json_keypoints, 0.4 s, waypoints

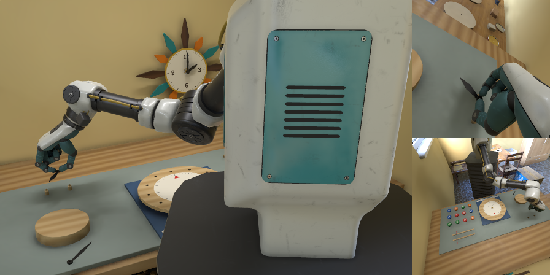R 520 -504 84, 0 0 -100, 96 28 0, 1, tips 18 34 107, 19 56 108, 7 45 63, -10 42 56, -22 41 51. Base. Camera 69 501 590, 6 -93 -37, -100 -6 0
{"arm": {"points": [520.3, -504.1, 204.4, 510.1, -506.9, 84.4, 530.3, -500.9, 84.4], "thumb": [17.7, 34.2, 106.9], "index": [18.6, 55.9, 107.9], "middle": [6.6, 44.6, 62.7], "ring": [-10.3, 41.8, 56.1], "little": [-21.6, 40.9, 51.1]}, "base": [0.0, 0.0, 0.000]}

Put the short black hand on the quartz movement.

{"arm": {"points": [514.9, -505.8, 206.6, 505.4, -508.3, 86.6, 524.6, -502.6, 86.6], "thumb": [18.5, 40.3, 104.2], "index": [19.7, 50.4, 104.6], "middle": [6.6, 44.7, 62.7], "ring": [-10.6, 42.0, 55.7], "little": [-21.2, 40.9, 51.1]}, "base": [-63.7, -20.6, 0.057]}
